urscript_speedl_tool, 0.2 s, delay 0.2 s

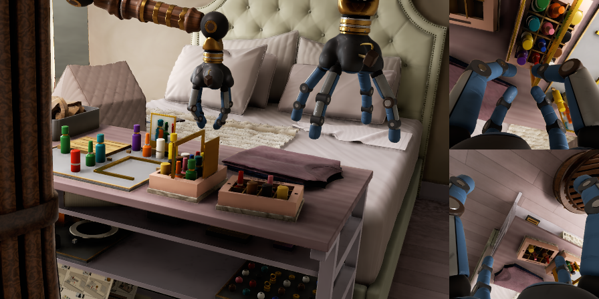R 255 227 1096, 0 100 0, -77 0 64, 195, tips 0 -110 179, 109 0 179, 0 109 179, -109 0 179. L -21 357 1624, 1 100 3, -76 3 -65, 42, tips 0 31 179, 31 0 179, 0 -31 178, -31 0 179. Base. Camera 553, 2 26 96, 100 -6 0

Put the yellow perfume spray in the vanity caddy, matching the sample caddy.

speedl(in_tool([0.000, 0.000, 0.000, 0.00, 0.00, 0.00]), a=5) # right
rq_move(0) # right
set_thumb([0.000, 0.000, 0.000]) # right
set_index([0.000, 0.000, 0.000]) # right
set_middle([0.000, 0.000, 0.000]) # right
set_ring([0.000, 0.000, 0.000]) # right
speedl(in_tool([-0.236, -0.049, 0.030, 0.00, 0.01, -0.27]), a=5) # left
rq_move(200) # left
set_thumb([0.000, 0.000, 0.000]) # left
set_index([0.000, 0.000, 0.000]) # left
set_middle([0.000, 0.000, 0.000]) # left
set_ring([0.000, 0.000, 0.000]) # left
set_base([0.000, 0.000, 0.00])
